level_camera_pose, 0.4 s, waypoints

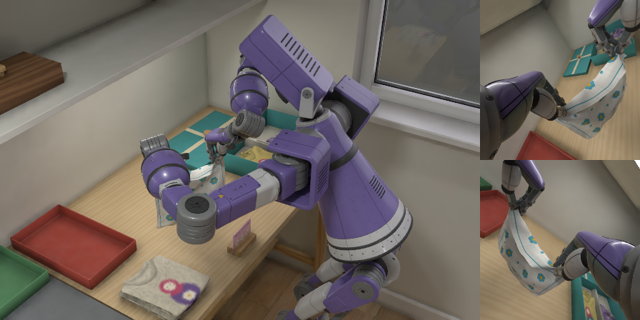R -80 1019 1534, -8 98 16, -79 -15 60, 0, tips 15 39 124, 21 51 126, 4 51 126, -12 47 121. L -243 1019 1460, -7 99 15, 13 16 -98, 0, tips 15 -37 125, 22 -49 125, 3 -45 125, -13 -47 122. Base. Camera 1281, 0 55 83, 100 0 0
R480755634492598516421485560000t500500500i500500500m500500500r500500500 L439755615493599515513516402000t500500500i500500500m500500500r500500500 B500500500

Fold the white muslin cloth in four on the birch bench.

R481753632494598516423485562000t505532484i498480491m501489494 L440753615493599516512517402000t504465482i496520490m503508495
